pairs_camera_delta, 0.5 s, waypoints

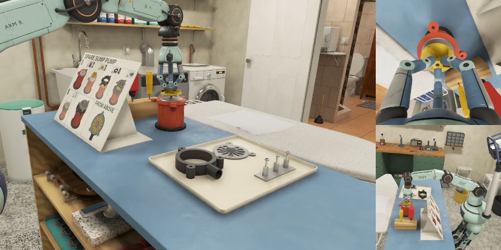R -65 -146 1090, 0 96 29, -89 -14 44, 16, tips 0 -16 146, 12 6 146, -16 8 146. Base. Camera 358, 4 -95 -31

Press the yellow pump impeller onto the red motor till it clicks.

position x=+0 y=+6 z=+2 grip=-14 thumb thumb_x=+0 thumb_y=+11 thumb_z=-6 index index_x=-6 index_y=-5 index_z=-4 middle middle_x=+8 middle_y=-9 middle_z=-5 | base forward=+0 left=+0 turn_left=+0.0
